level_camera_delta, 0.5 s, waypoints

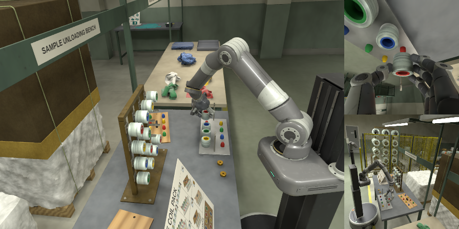R 179 786 1363, 32 85 42, -74 -6 67, 49, tips 0 -34 175, 30 29 177, 0 38 179, -30 31 177. Base. Camera 902, -3 50 87, 100 5 0

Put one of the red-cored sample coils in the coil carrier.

R509525518508491490485t500513497i500497499m500485497r500495499 B500500500
